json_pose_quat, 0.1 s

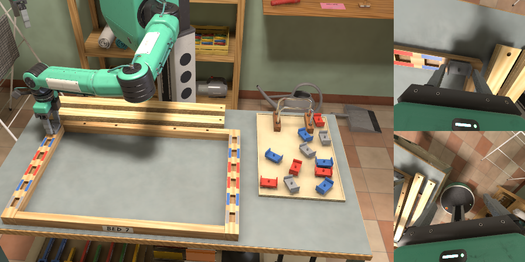R 487 -121 321, 0 0 -100, 0 -100 0, 110. L 563 221 62, 0 0 -100, -67 -74 1, 64. Base. Camera 825 1452 1012, -45 -61 -65, -80 60 0
{"right": {"position": [0.487, -0.121, 0.321], "rotation": [0.000, 1.000, -0.001, -0.002], "gripper": 0.110}, "left": {"position": [0.563, 0.221, 0.062], "rotation": [0.003, 0.933, -0.359, 0.000], "gripper": 0.064}, "base": [0.000, 0.000, 0.000]}

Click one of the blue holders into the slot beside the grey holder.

{"right": {"rotation": [0.001, 1.000, -0.001, -0.001]}, "left": {"position": [0.552, 0.234, 0.086], "rotation": [0.003, 0.930, -0.367, -0.001]}}
